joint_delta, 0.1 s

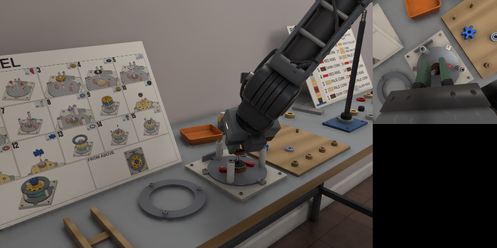R joints -48 35 110 -63 44 -52, 455 264 825, 57 -30 -77, -47 -88 0, 21. Torso joints 425. Base. Camera 57 778 1119, 68 -63 -36, -68 -73 -1

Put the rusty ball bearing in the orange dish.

R500466502530516458496 B500500500
